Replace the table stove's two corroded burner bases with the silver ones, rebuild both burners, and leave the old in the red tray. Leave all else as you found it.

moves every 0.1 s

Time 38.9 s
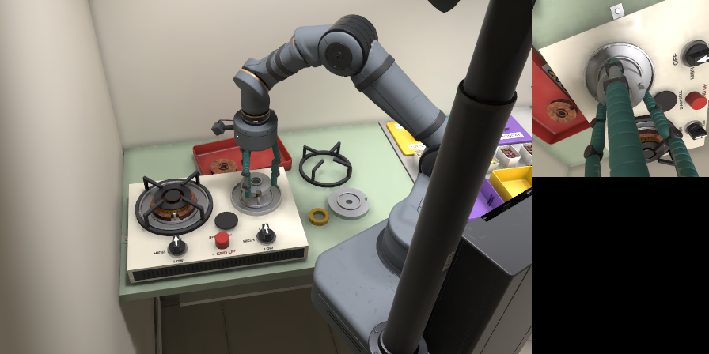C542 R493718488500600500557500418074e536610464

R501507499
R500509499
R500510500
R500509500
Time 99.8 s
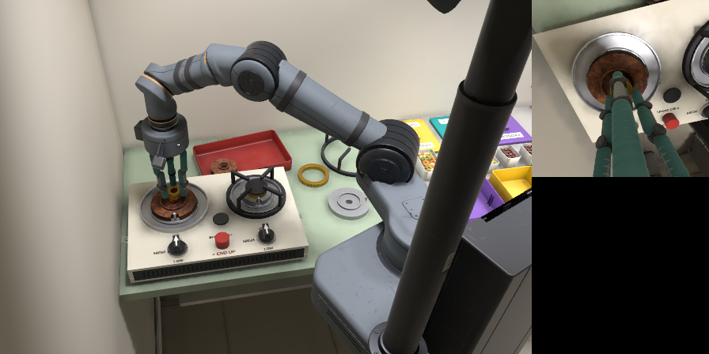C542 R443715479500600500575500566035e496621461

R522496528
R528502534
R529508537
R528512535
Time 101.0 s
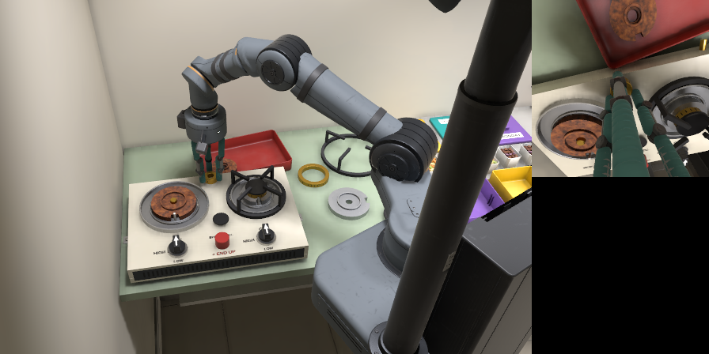C542 R462726504500600500575500566035e508626476

hold
hold
hold
hold
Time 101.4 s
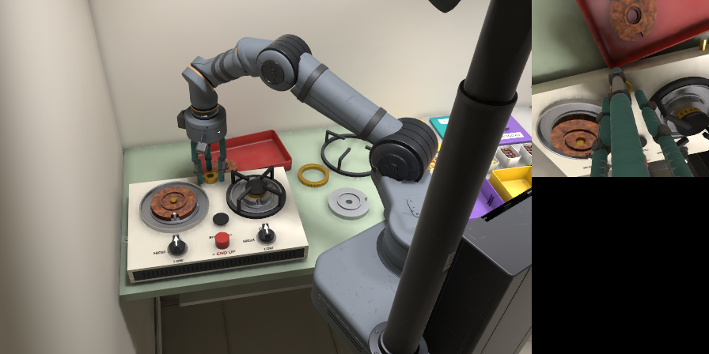C542 R462726504500600500575500566048e508626476

hold
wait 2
R500490500
R500478500
R499468499
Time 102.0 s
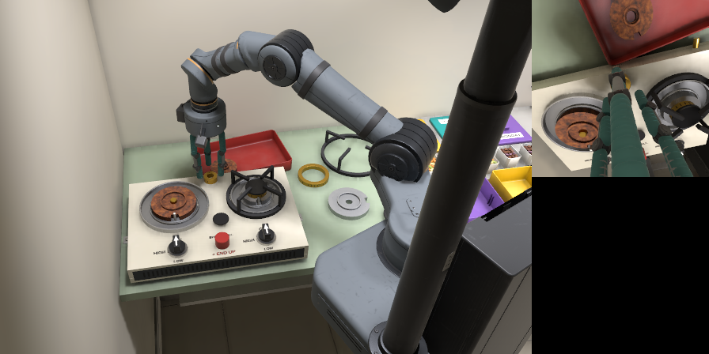C542 R462719504499600500575500566048e508623475

R498464496500500500540
R492473489500500499540
R485487481500500499540
R475500472500500500540
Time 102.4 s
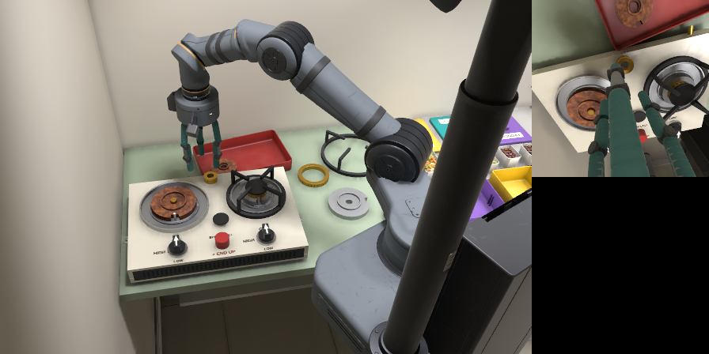C542 R457709498499600500575500566064e507617471

R470508464500500500540
R469512461500500500540
R471514463500500500540
R477513471500500500535
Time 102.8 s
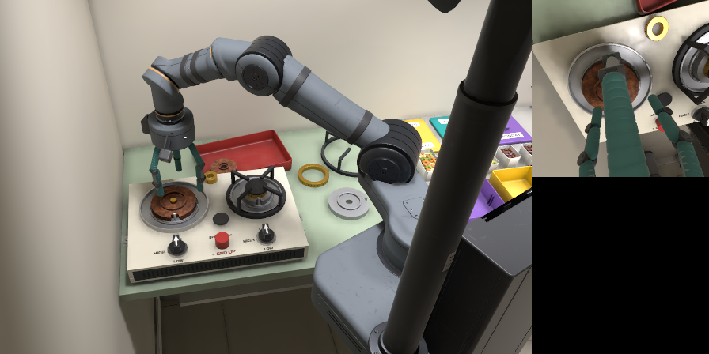C542 R444715481500600500575500566100e498620463

R483510481e487511490
R492505491e495508496
R498501497
hold
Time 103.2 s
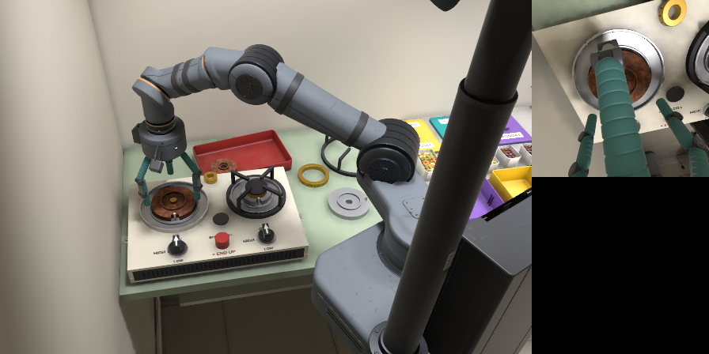C542 R441717477500600501576500566121e494623460

hold
R500506500
R500513500
R500517501
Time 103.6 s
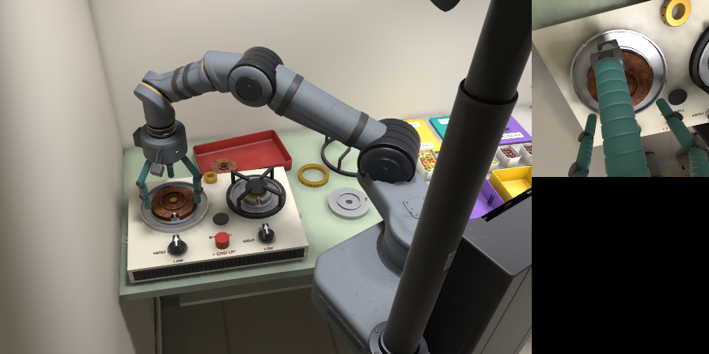C542 R441720477500600500575500566121e494625460

R500519500
R500515500
R500511500
R500505500
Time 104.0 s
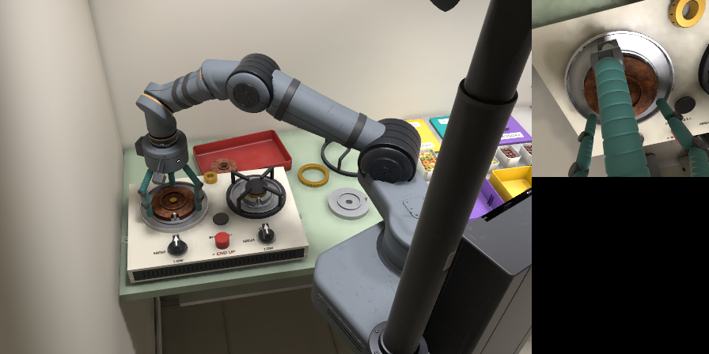C542 R441726477500600500575500566121e493628461

hold
R500500500
R500500500499500500460
R500500500499500500460
R500500500500500500460
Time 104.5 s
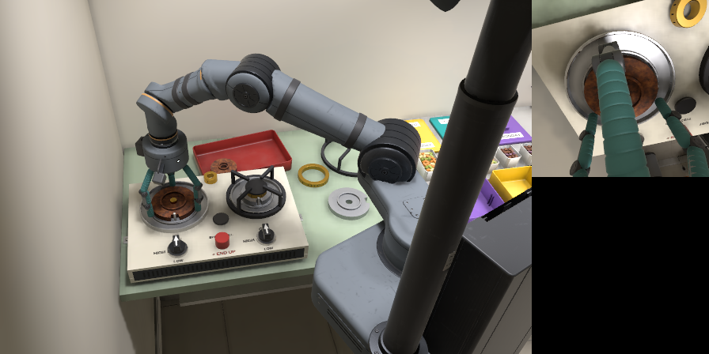C542 R441727478500600500576501566114e493629461

R500500500500500500460
R500500500500500500490
R500500500500500500490
R500500500500500500490
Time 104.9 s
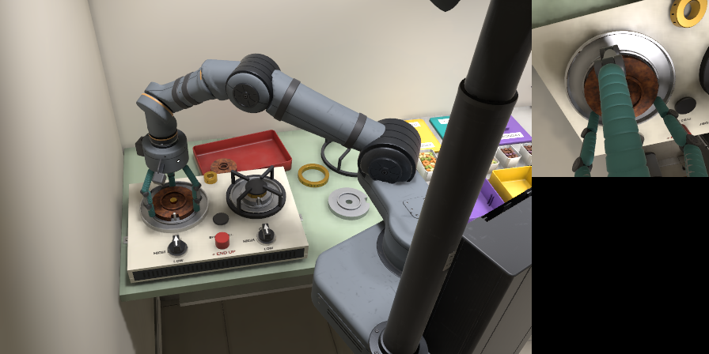C542 R441726477500600499575501566110e493629461

hold
hold
hold
R500490500
R501479501
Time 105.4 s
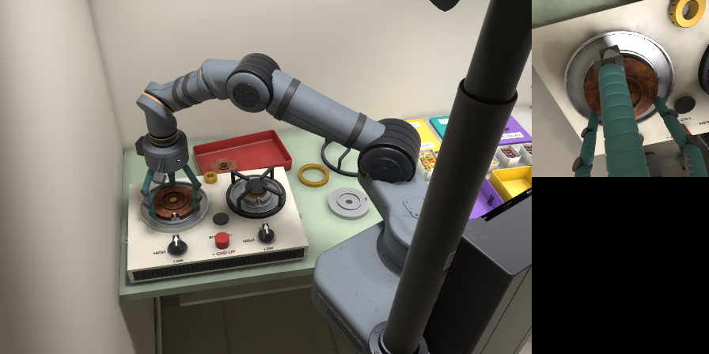C542 R441725477500600500576501566110e493628461

R504472505
R510471511
R519478522500499500500
R527486532500498500500
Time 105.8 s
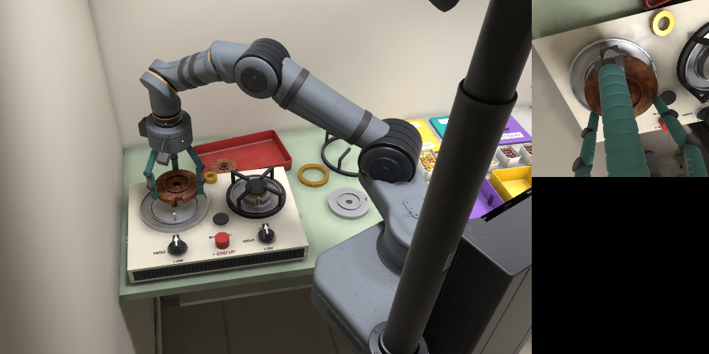C542 R446714483499600500575500566110e498620463

R532490539500497500500
R533491539500497499500
R533494538500497499500
R533496539500497500500
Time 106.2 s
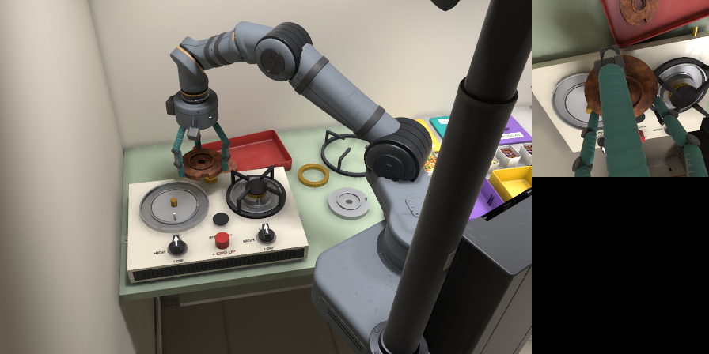C542 R460711500500600500572500570110e508617472

R534498540500497500500e523503522
R534501540500497500500
R533508539501497500500
R530516537501497500500
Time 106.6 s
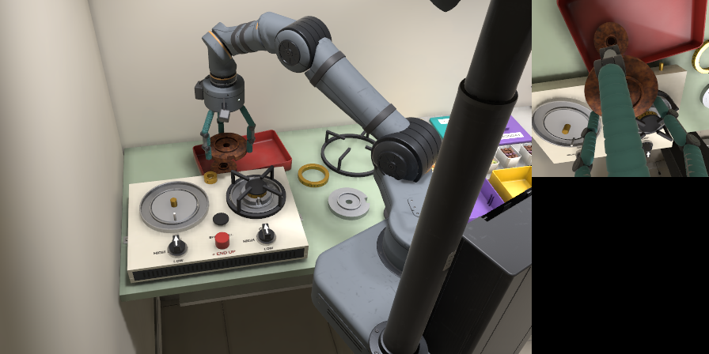C542 R474712518499600500568501573110e517619482

R529523534501497499500
R527526533500497499500
R527528533500498500500
R525527530501498501500
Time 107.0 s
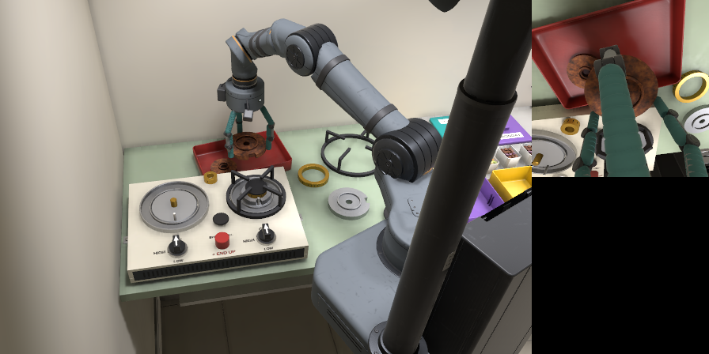C542 R486724533500600499565501576110e522628492

R520521524
R515515516
R507507508
hold
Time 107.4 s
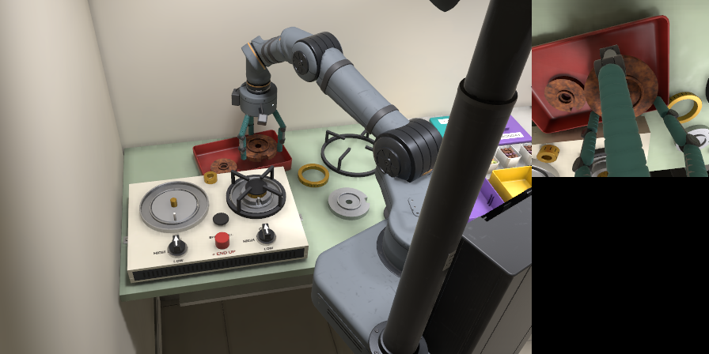C542 R493732541499600500564501577110e526634497

hold
hold
R500499500
hold
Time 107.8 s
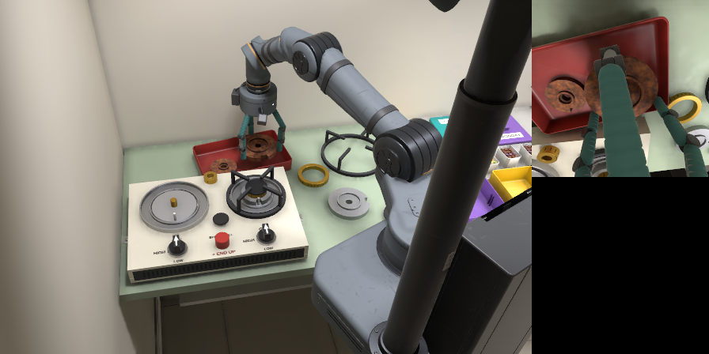C542 R493732541500600500564500577110e526634497

R500503500
R500509499
R500515499
R500520499
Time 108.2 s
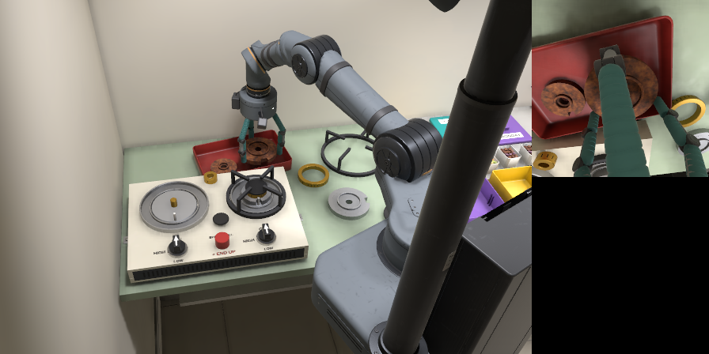C542 R493736541500600500564500577110e525637498

R500518499500500500500
R500514499
R500508500
hold
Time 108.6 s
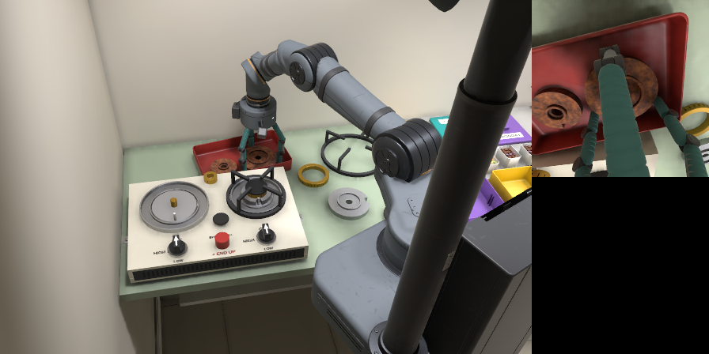C542 R493742540500600500564500577110e524641498

hold
hold
R500501500500500500510
hold
hold
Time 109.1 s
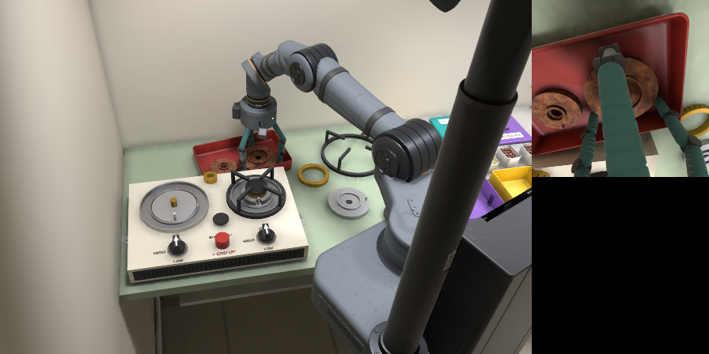C542 R493743541500600500564501577116e524642499

hold
hold
hold
R500490500
R501478500
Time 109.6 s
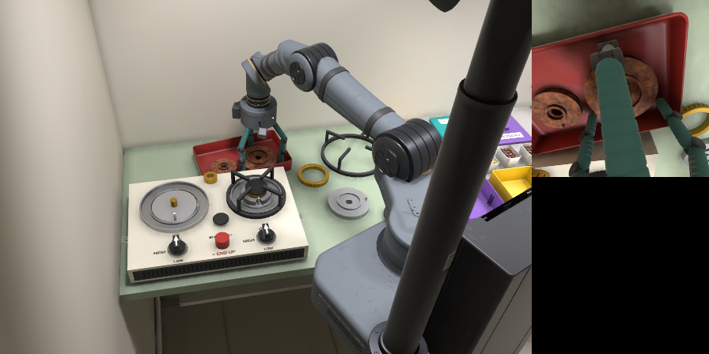C542 R493741541500600500564500577120e524640498

R504469497500499500500
R510465492500497499500e513473491
R520468485500492499500e520467488
R530474478499487500500e527463486
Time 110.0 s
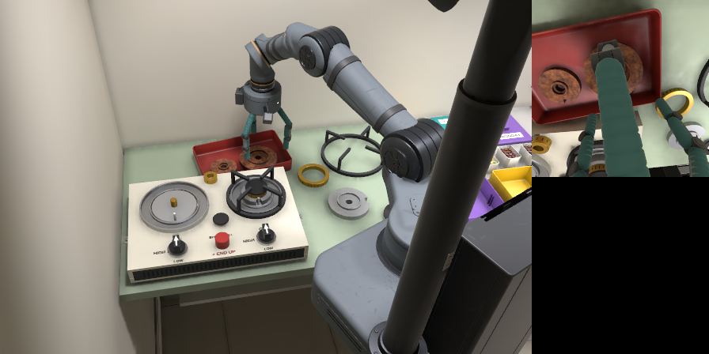C542 R497727537500600501559499581120e530628495

R535479475499484500500e531465484
R536484474499483500500
R537490472499482500500
R538496471499482499500
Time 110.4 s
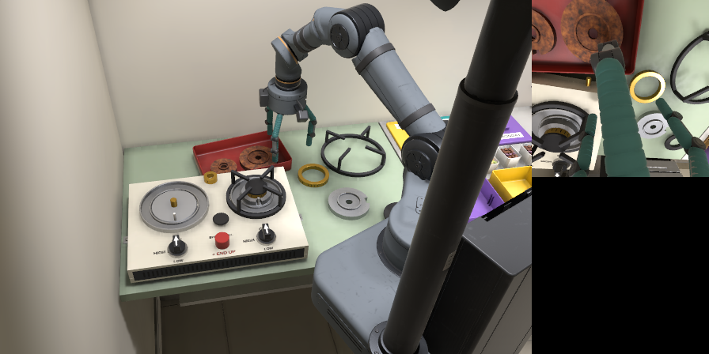C542 R513720526499600501536499593120e544613487

R538502472499483499500
R537507473498483499500
R536513474498483499500
R535517474499483500500
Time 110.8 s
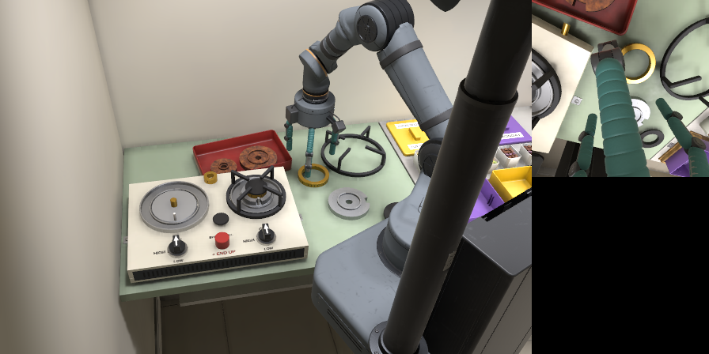C542 R530722514500600500510500599120e555607481

R535519474499483500500
R536518474499483500500
R535518474499485500500
R534518475500487500500e519504492
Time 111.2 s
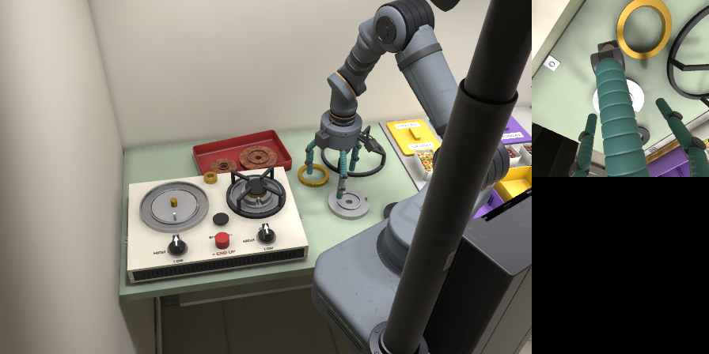C542 R546731503499600500484500599120e564606478

R528515479500491499500
R520510485
R509505493499499500500
R503502498499500500500
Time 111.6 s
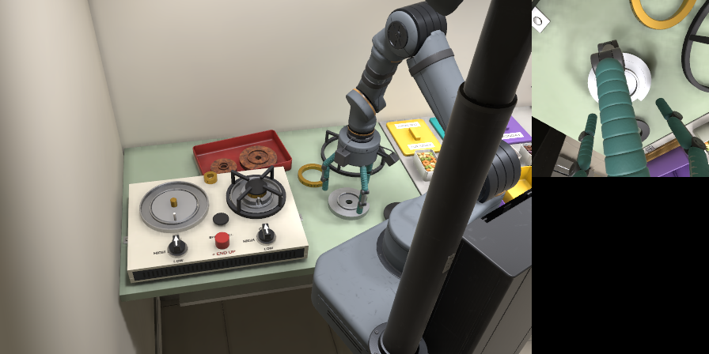C542 R555736496500600500476500597120e568608476

hold
hold
R500509500
R500518500
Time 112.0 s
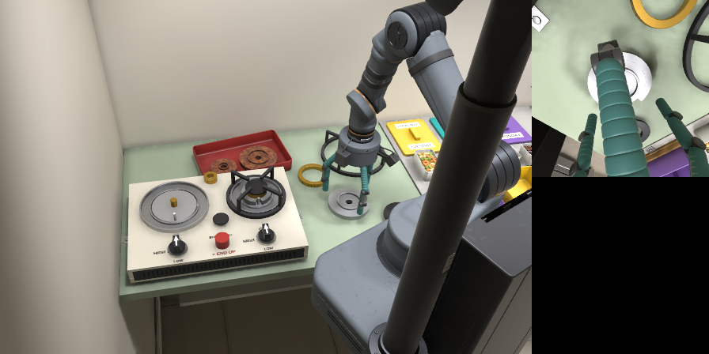C542 R555737496500600500476500597120e568609477

R499519500
R499514501
R500508500
hold
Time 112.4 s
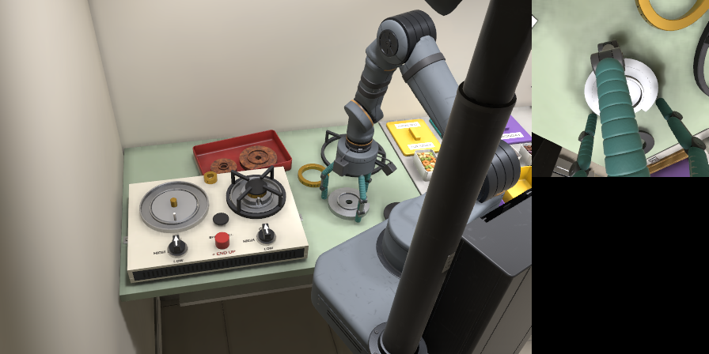C542 R555744496500600500476500597120e566614480

hold
R500500500500500500460
R500500500500500500460
R500500500500500500460
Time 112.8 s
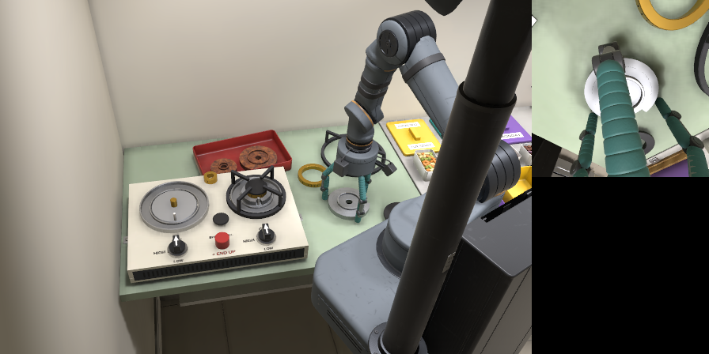C542 R555744496500600500476500597113e566614480

R500500500500500500460
R500500500500500500460
R500500500500500500490
R500500500500500500490
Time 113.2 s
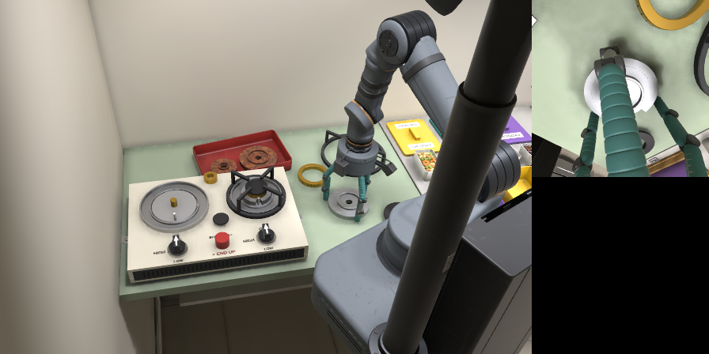C542 R555744496500600500476500597110e566614480

R500500500500500500490
hold
hold
R497489499
R492477499500502500500
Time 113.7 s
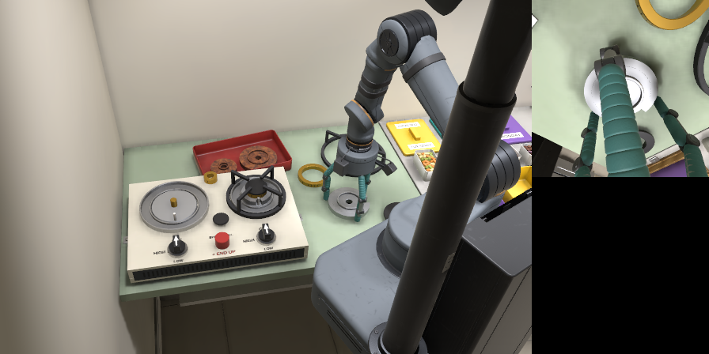C542 R555742496500600500476500597110e566613479

R480468497500506500500
R468464495500510500500
R461463494500515500500
R458464494500519500500
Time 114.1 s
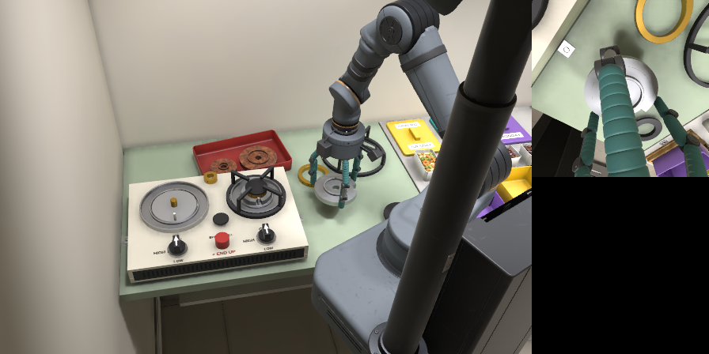C542 R542727494500600500492500600110e562602471

R458465494500521500500
R458467494500521500500
R454473494500521501500
R451481493500521501500
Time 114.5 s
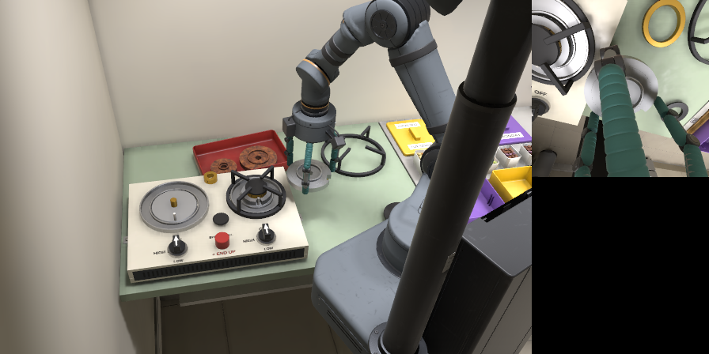C542 R523713491500600500524500597110e554596465

R448490492500521500500
R446497492500521500500e467511499
R445500492500521501500
R447500492501521502500
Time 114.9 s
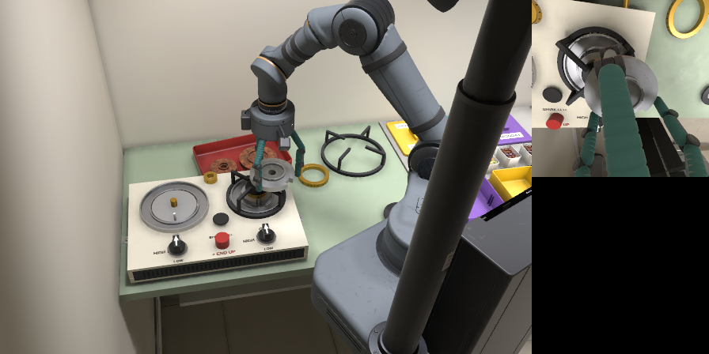C542 R500710487501600499554500584110e539600464

R446499492501521501500
R445499492500521501500
R445500492500521501500
R446501492501521501500
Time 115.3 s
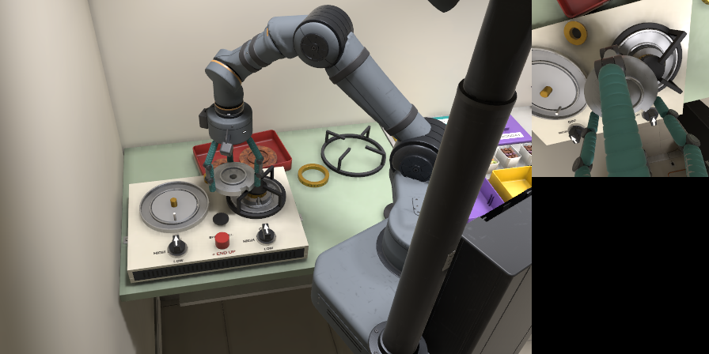C542 R476711483501600499579500562110e522607463

R447503492501521501500
R447505492501520501500
R448508493501516501500
R451510493501512501500
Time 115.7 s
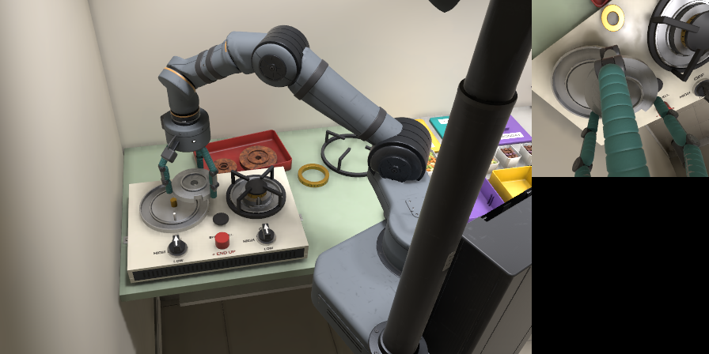C542 R452713479501600499593499536110e503616461

R464512495501507501500
R478513497501503501500
R492508500
R499502501
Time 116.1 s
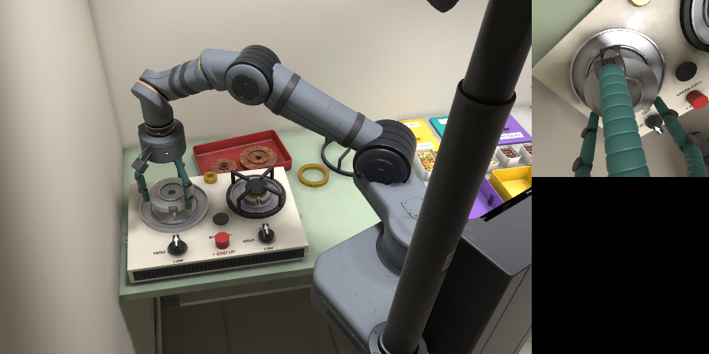C542 R441719477501600500596499529110e493624460

R501499501500500501500
hold
hold
R500502500
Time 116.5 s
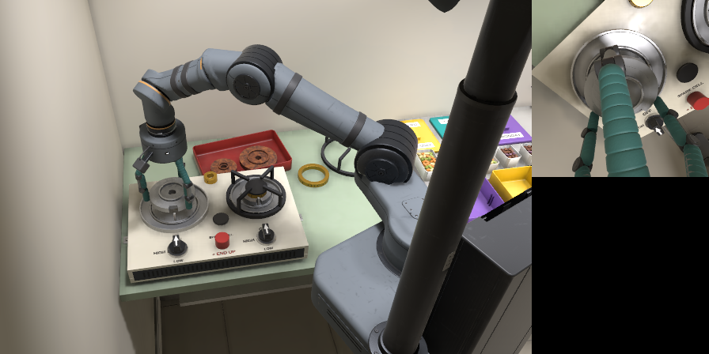C542 R441719478500600500596500529110e494623460

R500506500
R500509500
R500509500
R501509500e501508501
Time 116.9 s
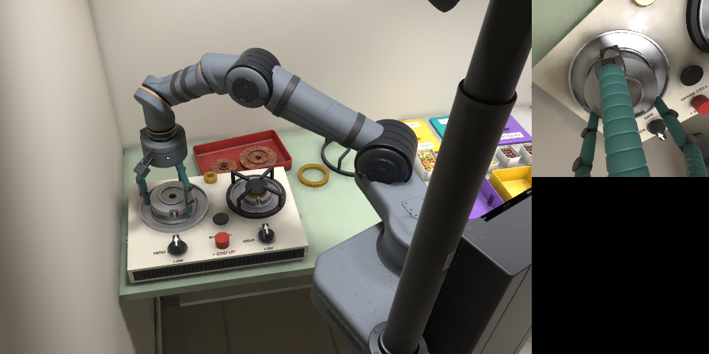C542 R441723478500600500596500529110e493626460

R500508500
R500507500
R500506500
hold
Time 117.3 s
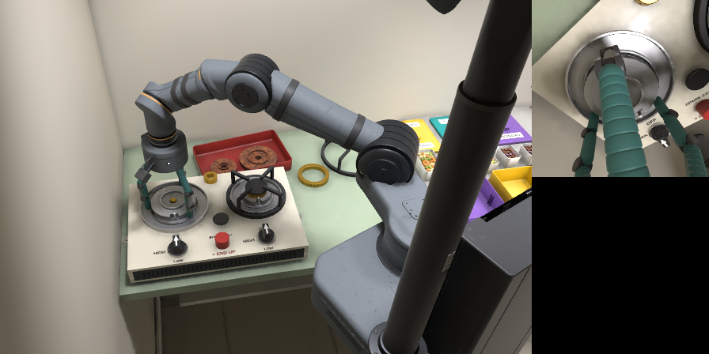C542 R441726478500600500596500529110e492629461

hold
R501499500
hold
R500500500500500500512
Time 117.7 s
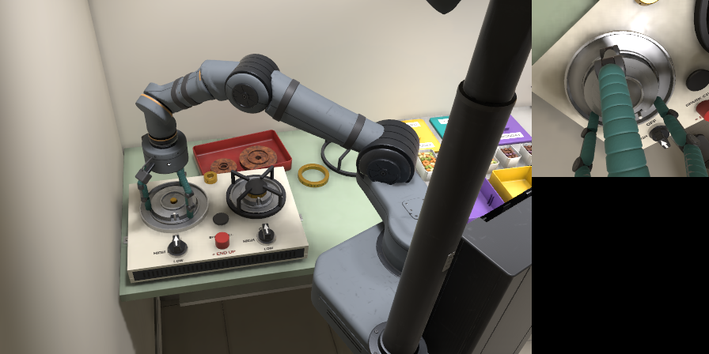C542 R441727478500600500596500529110e493629461

hold
hold
hold
hold
hold
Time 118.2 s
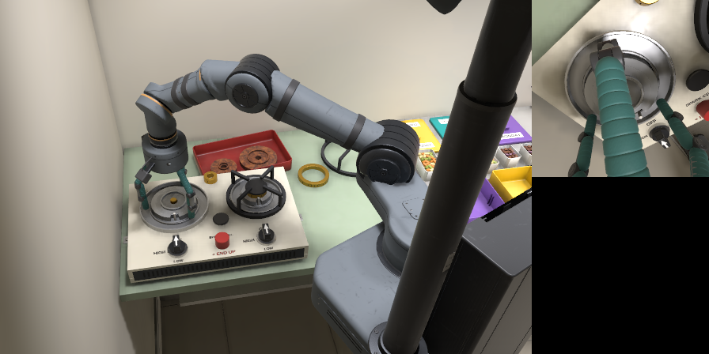C542 R441727478500600500596500529122e493629461

R500491500
R501481500500500500460
R503474503500498500460
R507472508500496500460
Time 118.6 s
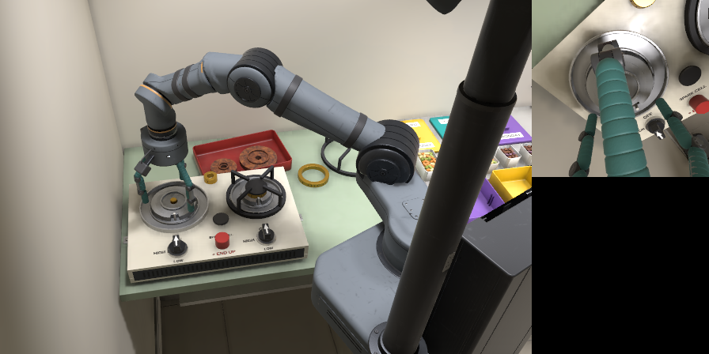C542 R442719478500600500595500530117e494624460

R513477517500492500460
R520485525500487499460
R525490530499485499460
R526492531499484500460
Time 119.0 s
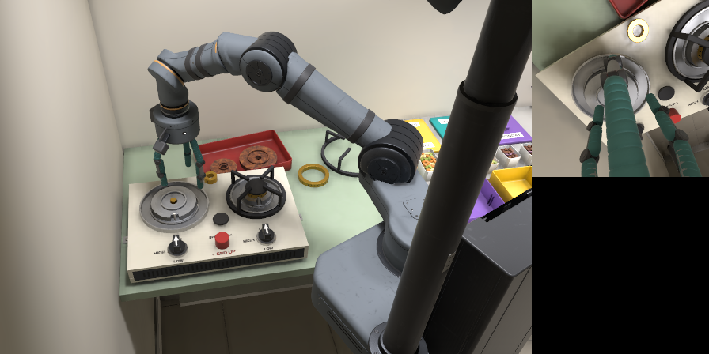C542 R450712488500600500589500546083e501619466

R526495532500484500465
R525498531500485500500
R520501525500490499500
R514503518500495499500
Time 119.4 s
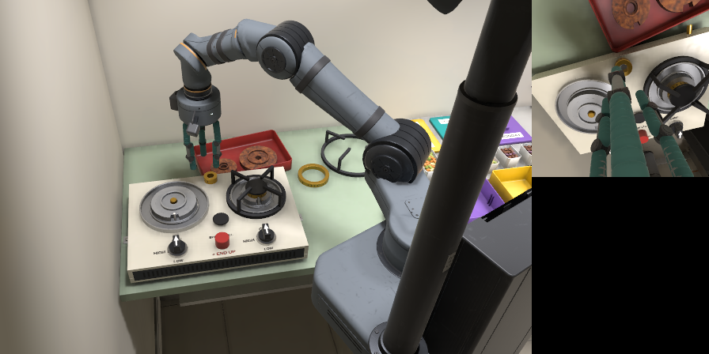C542 R460710501500600499577501564048e508617473

R507502509
R502500503501499500500
hold
hold
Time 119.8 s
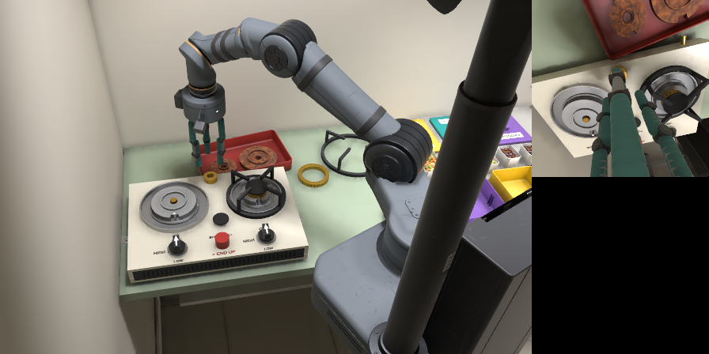C542 R462711504500600500575500566048e509617474

R500510500
R500520499
R499525500
R499526500e497517504
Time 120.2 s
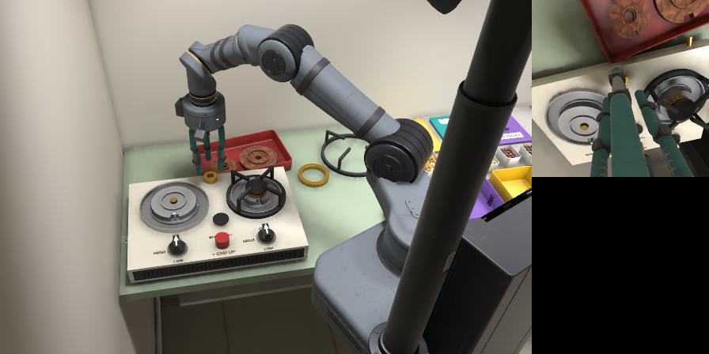C542 R462718504500600500575500566048e508621475

R500523500
R501518500
R500509500
R499502499
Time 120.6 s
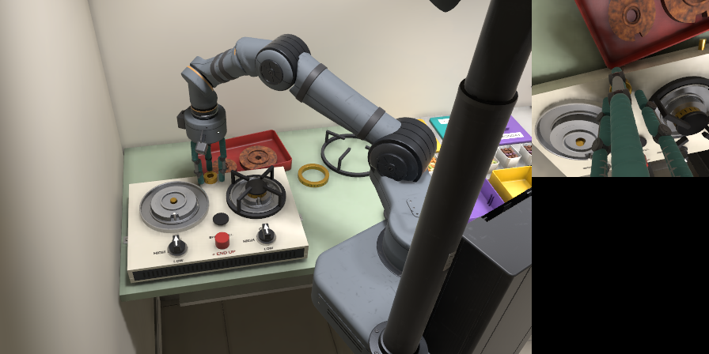C542 R462726504500600500576500566048e507626476

hold
R500500500500500500460
R500500500500500500460
R500500500500500500460
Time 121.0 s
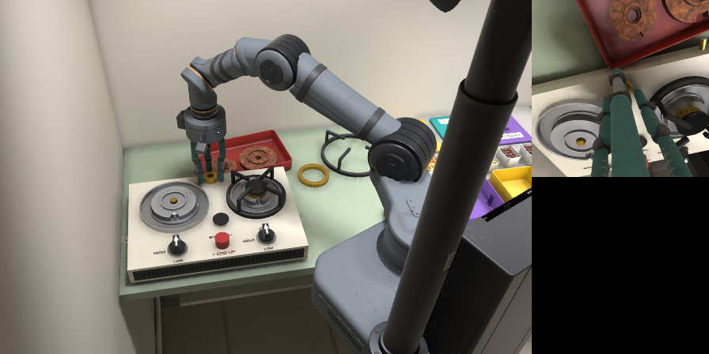C542 R462726504500600500575500566042e507626476

R500500500500500500460
R500500500500500500464
hold
hold
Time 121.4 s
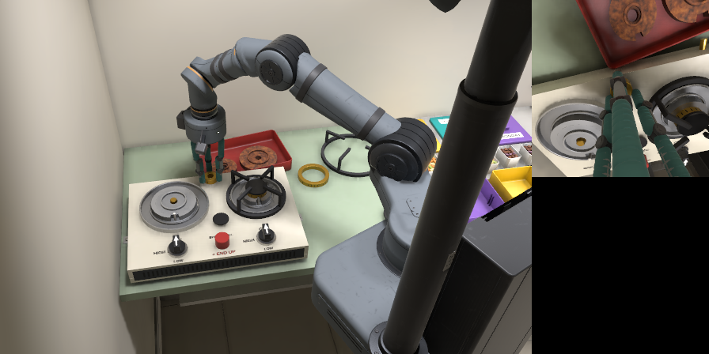C542 R462726504500600500575500566035e507626476

hold
hold
hold
R498491498
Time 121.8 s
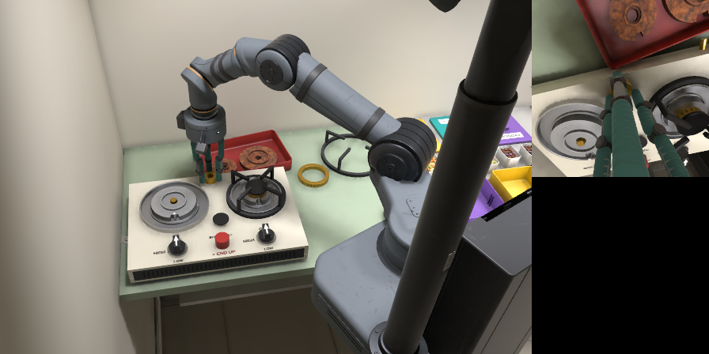C542 R462726504500600500575500566035e507626476

R496483495
R489479486
R482479477
R476484470
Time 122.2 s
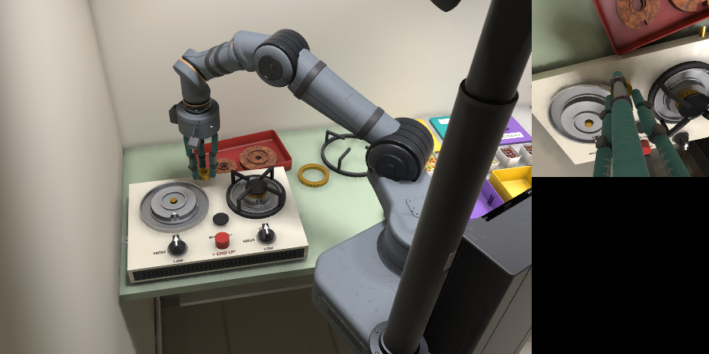C542 R458719499500600500576500566035e505621472

R472490466
R472496464
R473500466
R479501474499500501500
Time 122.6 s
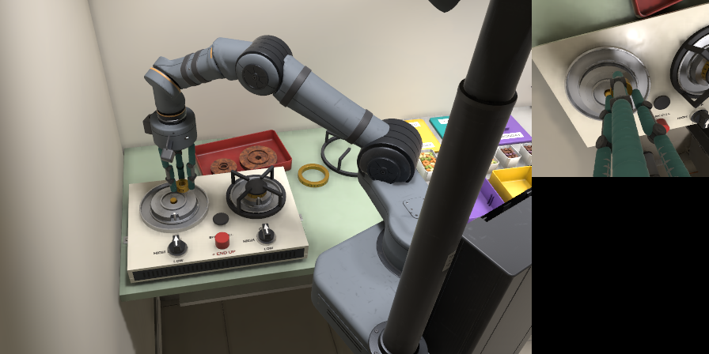C542 R445715482501600500576499566035e497621462

R486501483
R493501492
hold
hold
